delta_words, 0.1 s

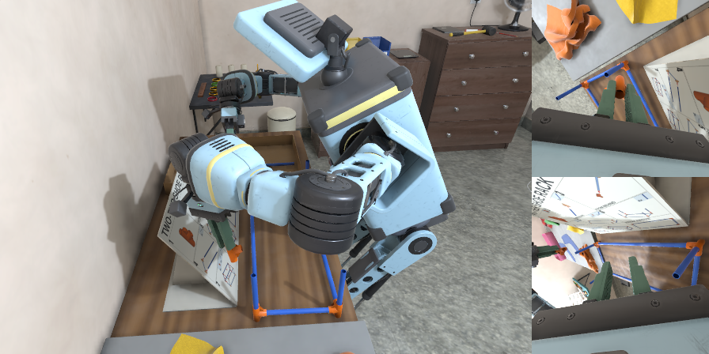R -129 527 957, 1 71 -71, -1 71 71, 26. L -105 527 540, 25 94 -22, -72 34 61, 15. Base. Camera 770, -2 55 83, 100 3 0

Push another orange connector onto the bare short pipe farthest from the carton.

R right 0 L left 1 down 9 near 1 tipaway 0 close 15 B500500500
